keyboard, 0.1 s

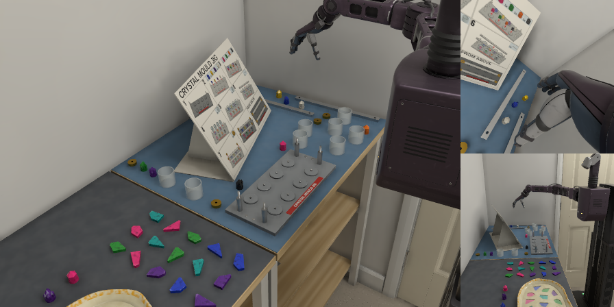R 213 542 1340, 1 100 0, -74 1 67, 81, tips 13 -10 103, 18 89 104, 3 90 105, -11 90 102, -24 88 86. Base. Camera 759, -3 57 82, 100 6 0

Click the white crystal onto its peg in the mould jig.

> f6
